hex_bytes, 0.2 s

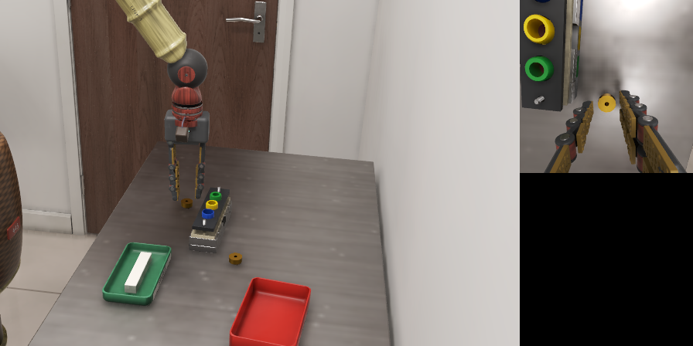R -125 699 1310, 0 100 0, -100 0 -1, 36. Camera 747, 2 45 90, 100 -5 0

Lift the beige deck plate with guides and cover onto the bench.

8937B06737FC805839887
